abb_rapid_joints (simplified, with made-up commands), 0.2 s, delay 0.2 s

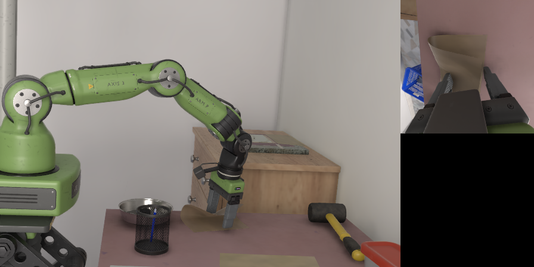R joints -12 73 -7 61 -25 46 2, 511 152 29, -9 17 -98, 43 -88 -20, 70. Torso joints 205. Camera 247 -1250 493, 14 98 -17, 99 -13 7
MoveAbsJ [-12.1,73.0,-6.7,61.4,-25.4,46.3,2.2], v10, fine, tool0;
g_MoveTo 69.9;
Set_torso [204.8];

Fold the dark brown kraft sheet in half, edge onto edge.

MoveAbsJ [-27.6,70.3,-17.5,69.0,-13.0,40.2,4.1], v400, fine, tool0;
g_MoveTo 51.9;
